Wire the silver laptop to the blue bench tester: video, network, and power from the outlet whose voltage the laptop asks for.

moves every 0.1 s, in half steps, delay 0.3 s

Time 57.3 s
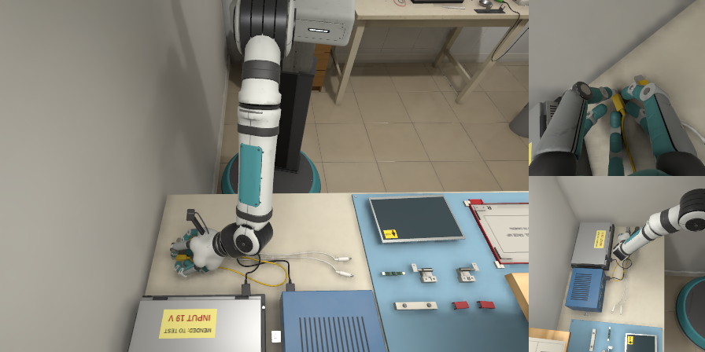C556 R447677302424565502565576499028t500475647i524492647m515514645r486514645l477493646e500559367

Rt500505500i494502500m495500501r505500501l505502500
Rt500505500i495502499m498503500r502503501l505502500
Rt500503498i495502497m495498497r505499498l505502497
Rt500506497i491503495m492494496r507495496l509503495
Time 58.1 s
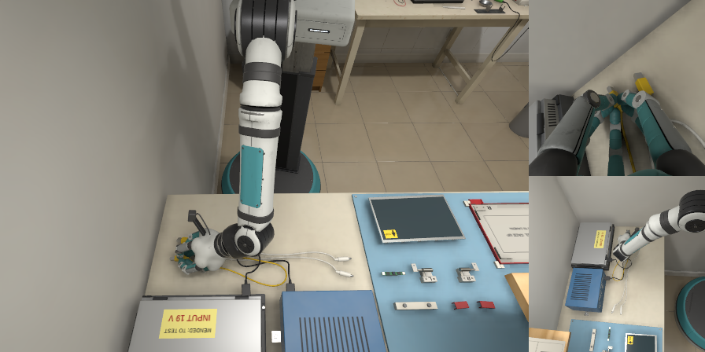C556 R447678302424565502565576499010t500489646i511496646m510509646r489509646l488496646e501559367

R499492503
R499488503
R499484503
R499480503i493502496m494496497r506496497l506501497
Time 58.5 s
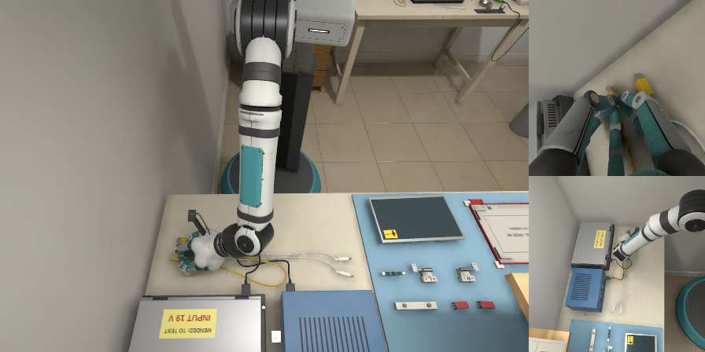C556 R447678302424565502565576499007t500490645i510497646m508507645r490509646l489497645e501559367

R499474503t500504498i492503495m494495496r507495496l507501496
R499468503t500505498i491503495m493494495r508494495l508501496
R499464503t500505497i490504494m493493494r509493494l508501495
R499464503t500506497i489504494m492492494r509492494l509502495
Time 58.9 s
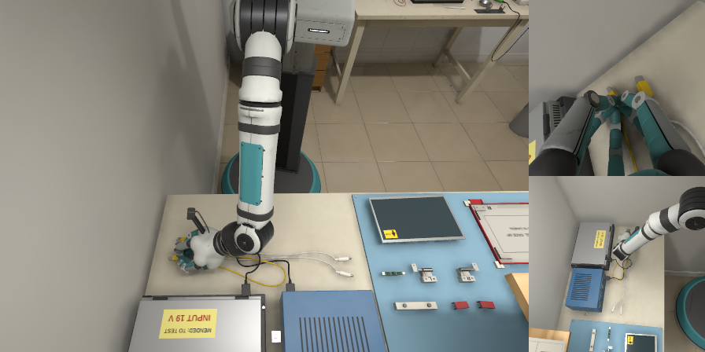C556 R447675302424565502565576499006t500490645i510497646m508507645r491508646l490498645e501556366

R499470503
hold
Rt500498501i502500501m500502501r502501500l498499502
R498498501m500502501r503500500
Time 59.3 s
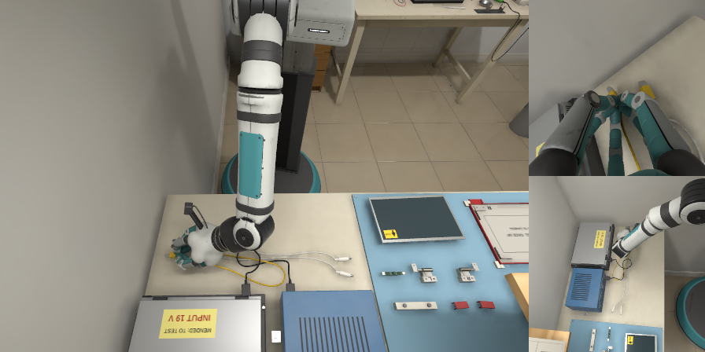C556 R447668302424565501565576499006t500490645i510496646m507507645r490509646l491498645e501549366

Rt500499501i501500500r504500500
R499498503r502499500
hold
Rt500499500i501500500m501501500r500500499l499500500
